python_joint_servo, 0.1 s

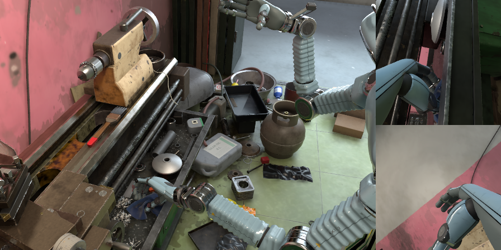R joints 50 37 40 125 74 -63 61, 580 -230 1085, 23 97 -5, 88 -19 43, 108, tips 16 23 126, 25 155 127, 7 155 127, -11 156 122, -28 156 103. L joints 45 13 -6 78 11 -35 -40, 777 118 548, 48 42 -77, -75 66 -10, 28, tips 16 -67 128, 25 -111 127, 7 -112 127, -11 -112 122, -27 -114 106. Torso joints 141. Camera 396 829 1455, 25 -76 -60, -95 -32 0
right.servo_j([0.865, 0.644, 0.702, 2.180, 1.291, -1.098, 1.069])
right.gripper.move(0.108)
right.move_thumb(0.016, 0.023, 0.126)
right.move_index(0.025, 0.155, 0.127)
right.move_middle(0.007, 0.155, 0.127)
right.move_ring(-0.011, 0.156, 0.122)
right.move_little(-0.028, 0.156, 0.103)
left.servo_j([0.791, 0.233, -0.100, 1.353, 0.191, -0.610, -0.700])
left.gripper.move(0.028)
left.move_thumb(0.016, -0.067, 0.128)
left.move_index(0.025, -0.111, 0.127)
left.move_middle(0.007, -0.112, 0.127)
left.move_ring(-0.011, -0.112, 0.122)
left.move_little(-0.027, -0.114, 0.106)
torso.move(0.141)

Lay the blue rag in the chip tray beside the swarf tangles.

left.move_thumb(0.016, -0.067, 0.127)
left.move_middle(0.006, -0.112, 0.127)
left.move_ring(-0.012, -0.112, 0.123)
left.move_little(-0.027, -0.114, 0.107)
